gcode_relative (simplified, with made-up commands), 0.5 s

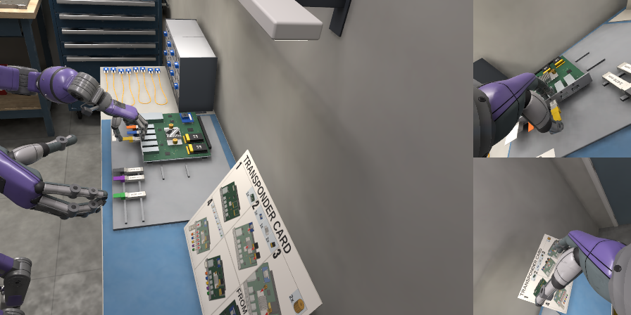R 421 -356 414, 86 43 -27, 35 -89 -30, 96, tips 15 -12 123, 21 106 124, 4 106 125, -13 107 122. L 506 234 51, 12 0 -99, -99 -1 -12, 54, tips 15 -14 125, 24 -83 126, 6 -84 125, -10 -40 65. Base. Camera 487 -845 815, 28 74 -61, 96 -27 11

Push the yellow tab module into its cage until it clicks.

T2 G91 G1 X0.0 Y0.0 Z0.0 A0.0 B0.0 C0.0 S52.3
T2 M100 (thumb) -2.8 33.4 7.0
T2 M100 (index) 1.3 -11.7 2.3
T2 M100 (middle) 0.2 -11.1 3.8
T2 M100 (ring) 0.0 -0.1 2.0
M100 (base) 0.3 0.0 0.0
